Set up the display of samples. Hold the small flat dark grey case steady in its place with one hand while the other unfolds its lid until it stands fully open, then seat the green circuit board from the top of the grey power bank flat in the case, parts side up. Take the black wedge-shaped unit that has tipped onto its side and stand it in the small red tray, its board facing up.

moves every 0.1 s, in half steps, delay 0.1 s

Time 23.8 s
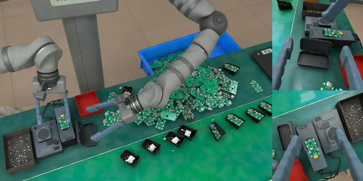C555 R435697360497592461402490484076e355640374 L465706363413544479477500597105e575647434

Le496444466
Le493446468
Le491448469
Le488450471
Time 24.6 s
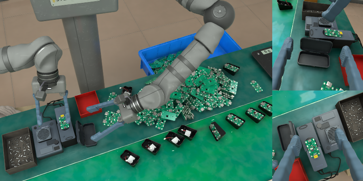C555 R435698360498592461402491484076e354640374 L466706363413544479476500597105e573630424

R457532506 L588474510508458502500
R479514503 L594474510508454502500
L597478508508454502463
L597480508508454502500
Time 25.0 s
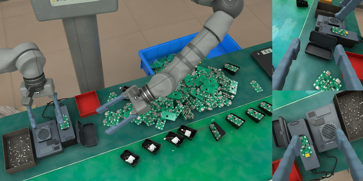C555 R428703361506594466402500481076e341644383 L479702364419545462456496590065e583627437

L599482509508454502500
R500500498 L600484511508454502500
L600486511508454502500
L599488509508454502500
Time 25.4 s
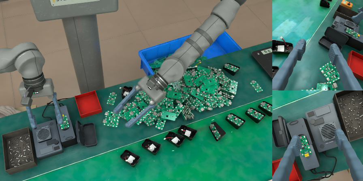C555 R428703362507594466402500481076e340644383 L496699365432546444433492574052e591627454

L601492509508454500500e519514595
L600496511508452500500e515514592
L602498512508452500500
L602500512506452501500
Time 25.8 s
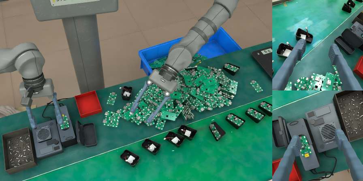C555 R428703361507594466402500481076e340644383 L512698367449549430416489553052e595629470

L602500512506454501500
L602504512506454501500
L602506512508454502500
L602510512508452500500
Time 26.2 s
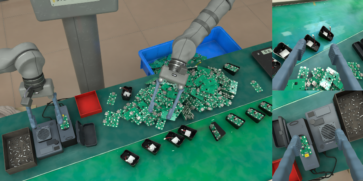C555 R428703361507594466402500481076e340644383 L530698369469552420405486528052e596629481

L602512514508452500500
L602514514508452500500
L600516513508454500500
L600518513508454500500
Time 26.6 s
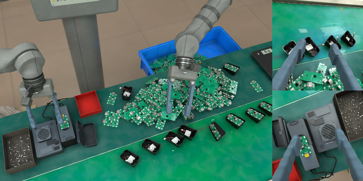C555 R428703361506594466402500481076e340644383 L547699371491556418401485500052e596628486

L599520515508454500500
L599524515508452502500
L599526515508452502500
L597528515506452499500
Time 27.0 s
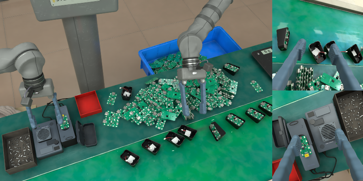C555 R428703361506594466402500481076e340644383 L564703373513560421405485473052e596628488

L597530517508452500500
L583526515506460499500
L551518510504474499500
hold
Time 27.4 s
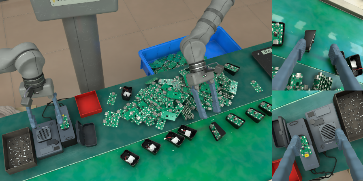C555 R428703361506594466402500481076e340644383 L580708376532563429415486448052e596629486

L506502501
hold
hold
R481526485 L507522489
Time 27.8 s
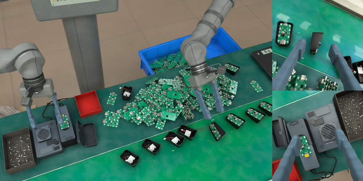C555 R428703361506594466402500481076e340644383 L582709376536563432418487444052e596630485

R465550473 L513542478501498502500e497516470
R468560472 L520562466
R482552481 L522564458
R497536493 L523558464
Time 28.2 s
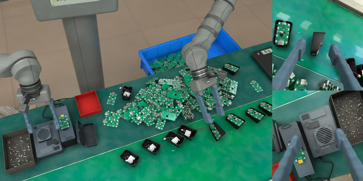C555 R424709358506594467402500481076e337647387 L584714373536564432419486443052e596632482

R500524498 L517546471
R504514501 L511532480
R505508503 L507522487500500500464
R513506505
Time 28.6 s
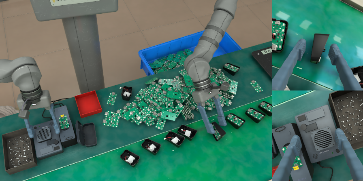C555 R424714357507594466402500481076e337649388 L587723368536564433419486443052e594637476

R521506509 L503504497
R528506513
R530506513 L500500498
R529506515
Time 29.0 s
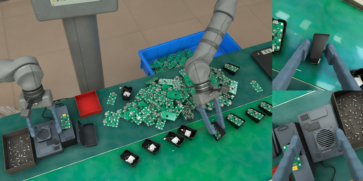C555 R426714358507594466402500481075e338650387 L588724367536564433419486443029e594638475

R527506517 L500498500
R524506520 L500488500
R520506521 L500472502
R515506524 L493436513
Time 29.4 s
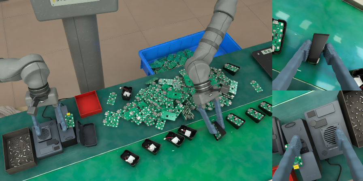C555 R430714360507594466402501481076e342651385 L588724367536564433419486443027e594638475

R511506523 L486408523
R508506520 L489420522
R504506517 L493454513
R504502511
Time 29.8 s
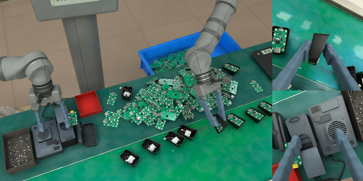C555 R432714363507594466402501482076e344652384 L586711370536564432419486443027e596632480

R503498507503500503500
R506486512511504505500
R510474521521508509500
R515468530526512512500 L500500500
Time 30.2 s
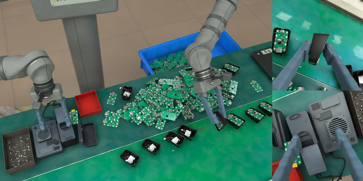C555 R433713365506595468402500482076e345652383 L586710370536564433419486443027e596631481

R518472537530514513500
R521484542530516513500
R521496542530516513500
R515502530
